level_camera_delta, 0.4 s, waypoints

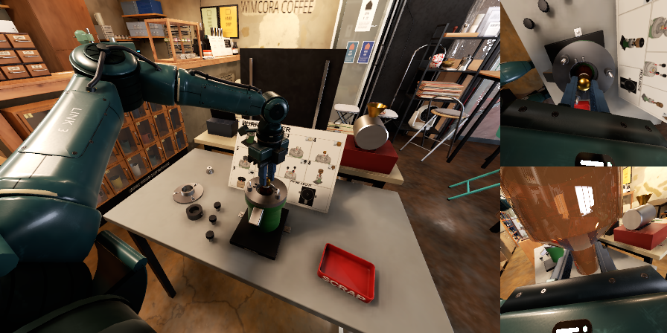R 515 255 226, -60 -1 80, 80 0 60, 42. L 50 330 414, 0 100 0, 74 1 67, 23. Base. Head 29 35. Camera 531, 0 57 82, 100 0 0

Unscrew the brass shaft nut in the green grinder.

R500500500500500500490 L499501501501432500492 B500500500 E500500
